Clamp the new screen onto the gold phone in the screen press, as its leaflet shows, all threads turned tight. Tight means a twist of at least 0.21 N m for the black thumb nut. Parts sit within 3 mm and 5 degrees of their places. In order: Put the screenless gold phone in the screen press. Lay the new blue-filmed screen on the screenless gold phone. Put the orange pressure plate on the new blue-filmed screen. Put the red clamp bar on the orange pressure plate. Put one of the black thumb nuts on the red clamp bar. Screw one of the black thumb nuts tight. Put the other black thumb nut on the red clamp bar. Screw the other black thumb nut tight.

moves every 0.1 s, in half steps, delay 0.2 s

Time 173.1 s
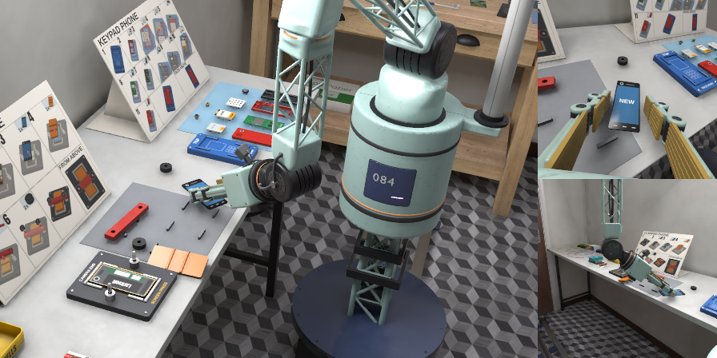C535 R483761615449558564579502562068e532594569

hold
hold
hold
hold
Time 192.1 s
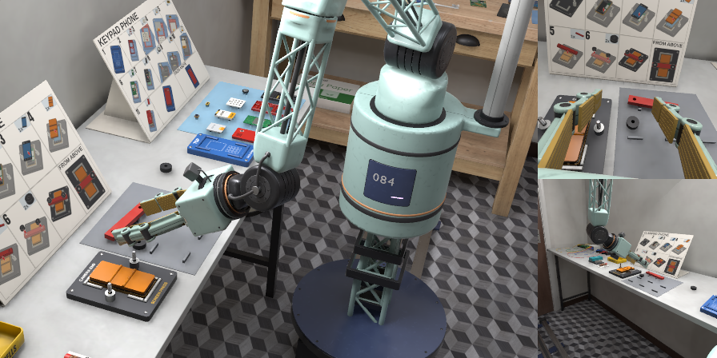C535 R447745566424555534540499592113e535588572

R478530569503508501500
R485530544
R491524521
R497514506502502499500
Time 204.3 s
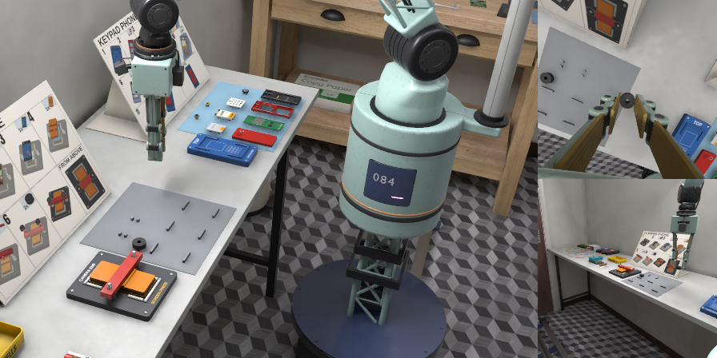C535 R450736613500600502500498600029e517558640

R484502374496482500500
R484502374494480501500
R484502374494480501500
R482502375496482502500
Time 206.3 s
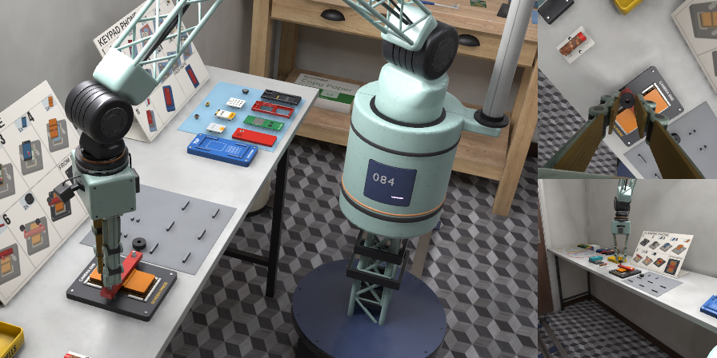C535 R440744523500600500455500589029e511591589

R500506500
R498512501
R498514501
R500510500
R500508500
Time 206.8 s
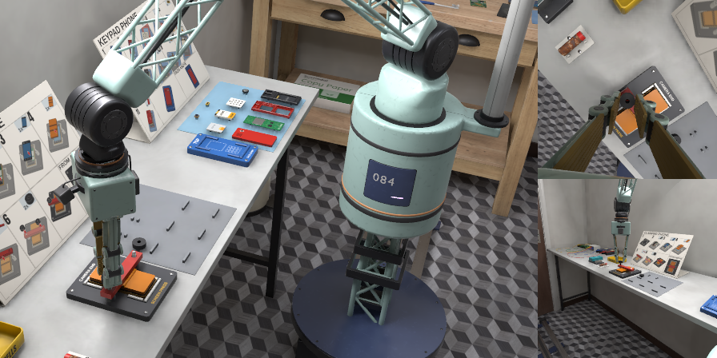C535 R440746523500600500455500589029e510593588

R500508500
R500506500
hold
hold
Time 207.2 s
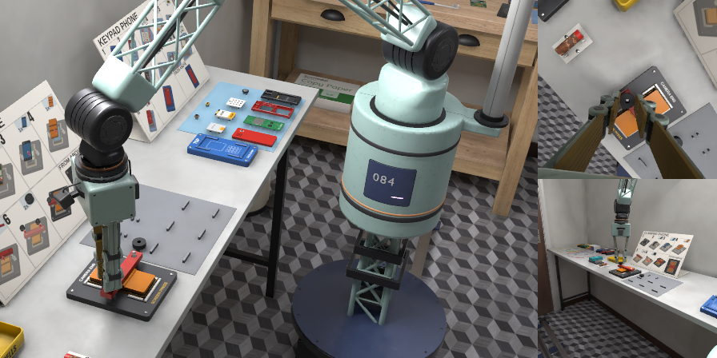C535 R440748523500600500455500589029e510593588

R500504500500532500500
R500504500500566500500
R500504500500580500500
R500504500500580500500
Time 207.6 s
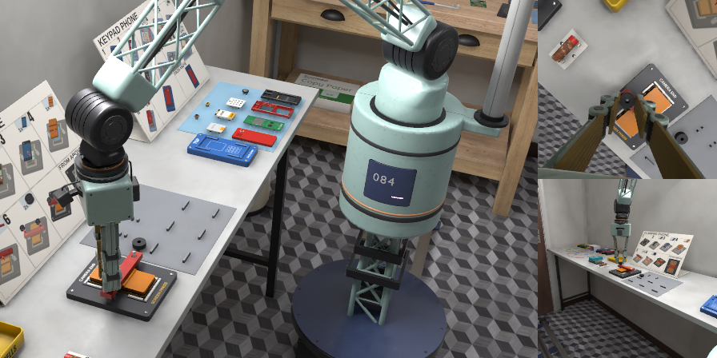C535 R440748523500600500478500597029e510593588

R500504500500580500500
R500504500500580500500
R500504500500580500500
R500504500500580500500
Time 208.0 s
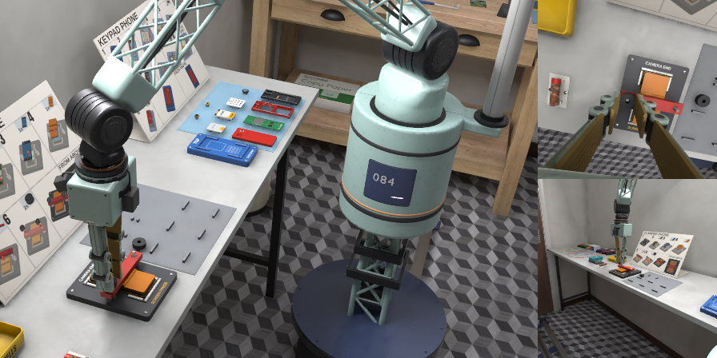C535 R440748523500600500538500593029e510594588

R501504502500580500500
R501504502500580500500
R501504502500580500500
R501504502500580500500
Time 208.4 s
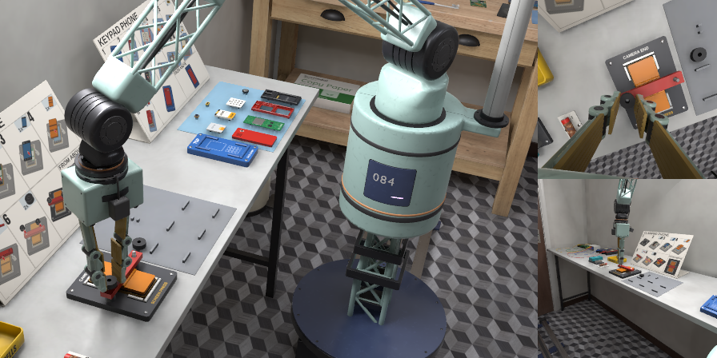C535 R440748523500600500584500554029e510594588

R501504502500580500500
R501504502500580500500
R501504502500580500500
R501504502500580500500
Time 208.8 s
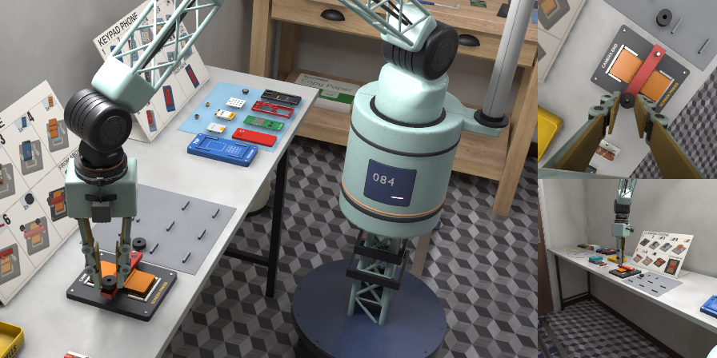C535 R440748523500600500600500496029e509594588

R501504502500580500500
R501504502500580500500
R501504502500580500500
R501504502500580500500
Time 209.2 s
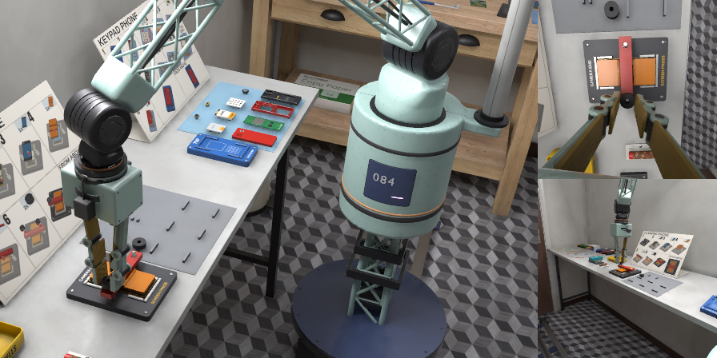C535 R439748523500600500580500440029e509594588

R503504501500580500500
R503504501500580500500
R503504501500580500500
R503504501499580498500
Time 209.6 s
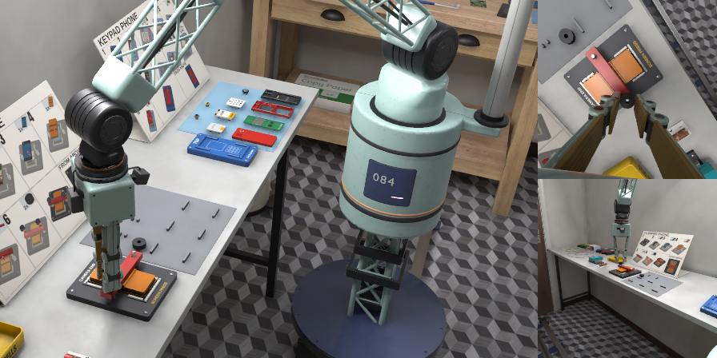C535 R439748523499600500531500405029e510593588

R503504501499580498500
R503504501499580498500
R503504501499580498500
R503504501499580498500
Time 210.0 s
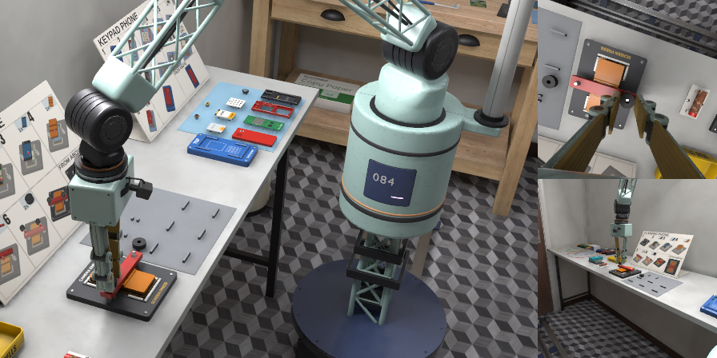C535 R439748523499600500470500404029e510593588

R502504499500580500500
R502504499500580500500
R502504499499580498500
R502504499499580498500
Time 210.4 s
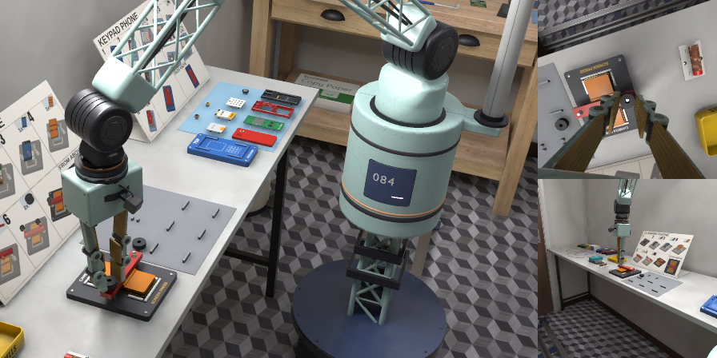C535 R440748523499600500421500439029e510594588

R502504499500580500500
R502504499500580500500
R502504499500580500500
R502504499500580500500
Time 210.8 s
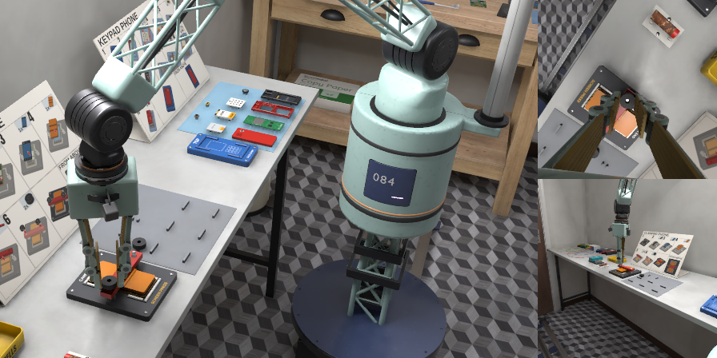C535 R440748523500600500400500495029e509594588

R502504499500580500500
R500504500500570500510
R500504500500540500508
hold
